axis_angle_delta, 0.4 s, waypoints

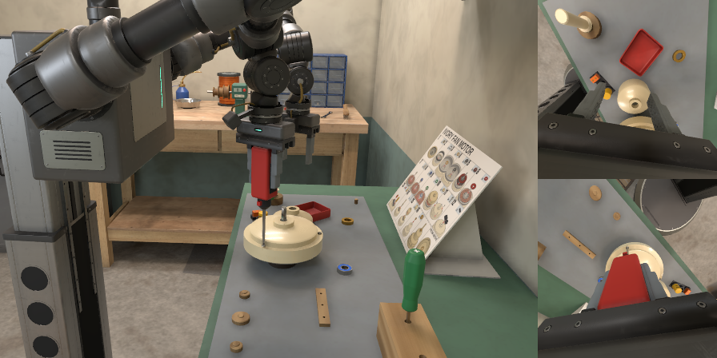R 386 -72 240, 0 0 -100, -87 49 0, 42. L 443 252 198, 0 0 -100, 89 -46 0, 66. Base. Camera 463 -956 539, -7 95 -32, 100 8 2

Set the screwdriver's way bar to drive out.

right position: 0.0 -0.1 -0.9; rotation: -0.68 0.63 0.36 0.1; gripper: 3.0
left position: 0.0 0.0 0.0
base: 0.0 0.0 0.0
